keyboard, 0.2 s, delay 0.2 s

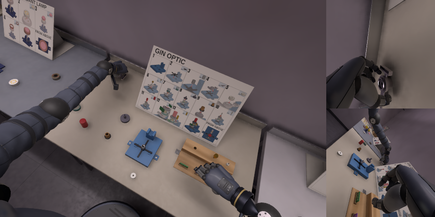R 215 615 145, -14 87 47, -74 -40 54, 18, tips 15 24 125, 15 71 125, 6 43 74, -10 40 66, -21 39 60. L -185 740 748, -32 83 46, -82 0 -57, 36, tips 15 -11 125, 15 -82 125, 6 -44 74, -10 -40 66, -22 -39 59. Camera 1647, 10 82 57, 99 -12 0

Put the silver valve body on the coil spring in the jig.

R> x1 L> w1 x5 thumb 0 -6 0 index 0 5 0
